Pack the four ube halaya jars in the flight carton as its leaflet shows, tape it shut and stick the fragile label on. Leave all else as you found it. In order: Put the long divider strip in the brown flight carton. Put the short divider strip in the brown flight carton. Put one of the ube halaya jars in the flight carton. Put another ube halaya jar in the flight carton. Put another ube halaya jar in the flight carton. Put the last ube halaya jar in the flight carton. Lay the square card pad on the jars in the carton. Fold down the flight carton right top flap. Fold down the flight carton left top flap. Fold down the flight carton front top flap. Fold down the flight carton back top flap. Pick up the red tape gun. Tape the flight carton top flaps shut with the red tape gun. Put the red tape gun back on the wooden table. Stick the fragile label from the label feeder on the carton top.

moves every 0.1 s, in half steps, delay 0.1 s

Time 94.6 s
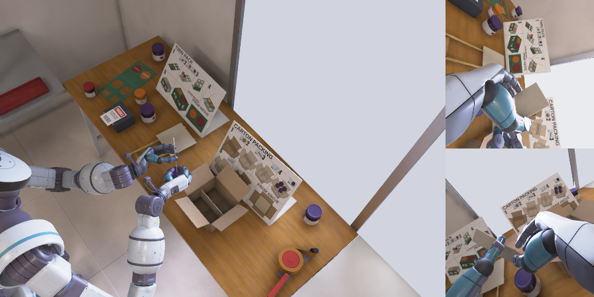C558 R465911479488551585599500513018t522540653i530578654m506580654e431938328 L461900494599500515513450414066t522486653i530399654m506400654e323954486

Rt500498500i500501500m500501500
Ri500501501m500499501 L499500498
Rt500497501i500502501m500500501
Rt500502500i500496500m500496500
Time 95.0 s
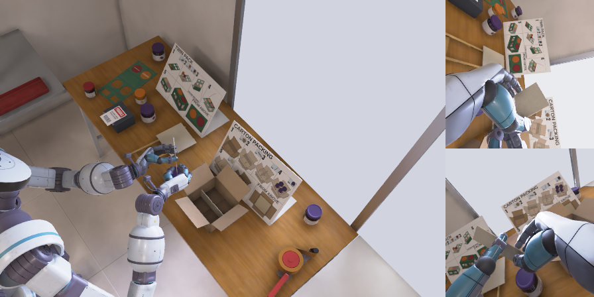C558 R465911479489551585599500513019t522539653i530578655m506579655e431938328 L461900493599500515513450414066t522486653i530399654m506400654e323954486

Rt500503501i500494500m500495500
Rt500504500m500495500
Rt500503500i500495500m500495500
Rt500505500i500494500m500495500
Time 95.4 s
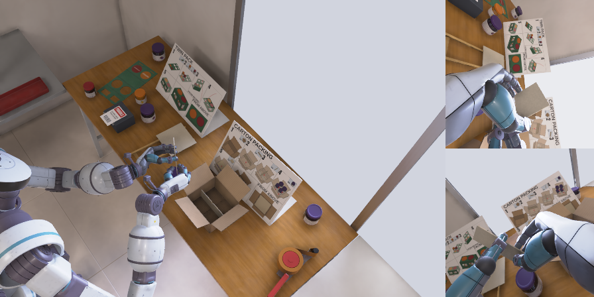C558 R465911479489551585599500513010t522542653i530573655m506574655e431938328 L461900493599500515513450414066t522486653i530399654m506400654e323954486

Ri500494500m500495500
Rt500504500i500494500m500495500
Rt500504500i500499500m500495500
Rt500502499i500497498m500499499
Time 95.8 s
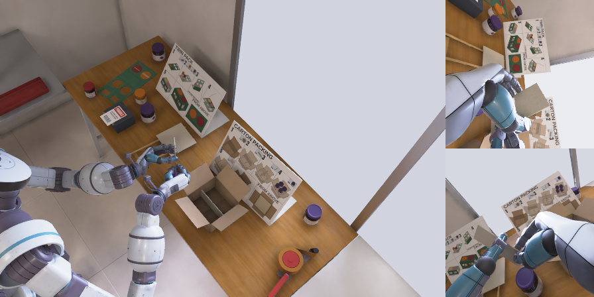C558 R465911479489551585599500513001t522546654i530568656m506568655e431938328 L461900493599500515513450414066t522486653i530399654m506400654e323954486

Rt500508497i499494497m500499498 Lt499495500i500504500
Rt501512495i499490496m500498498
Rt501513495i499489496m500497498
Rt501512496
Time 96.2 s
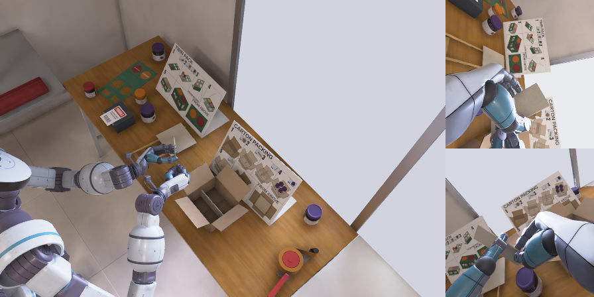C558 R465911479489551585599500513000t522548652i530567654m506567653e431938328 L461900493599500515513450414067t521487653i530399654m506400654e323954486

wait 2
Lt500498500i500502500
Lt500501500i500501500m500501500
Li500499500m500499500
hold
Lt500501500i500498500m500498500
Li500498500m500498500
Lt500505500i500494500m500494500
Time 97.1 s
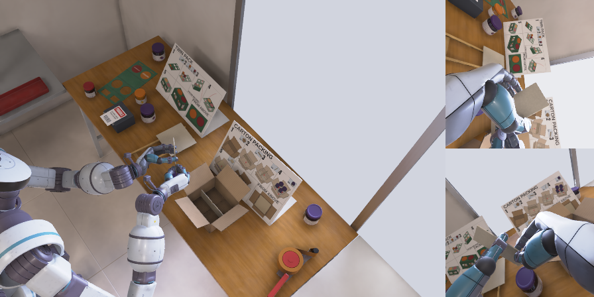C558 R465911479489551585599500513000t521548652i530566654m506567653e431938328 L461900493599500515513450414070t521488653i530397654m506398654e323954486

Lt500506500i500493500m500493500
Lm500494500
hold
hold
